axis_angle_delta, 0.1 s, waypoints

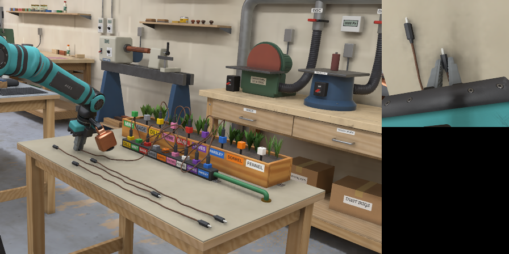R 742 253 15, 4 36 -93, 99 -12 0, 13. Camera -398 -1068 505, 81 55 -22, 57 -82 6

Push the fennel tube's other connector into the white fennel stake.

position: 0.1 -0.7 5.7; rotation: -0.78 -0.07 0.62 0.6; gripper: 0.0
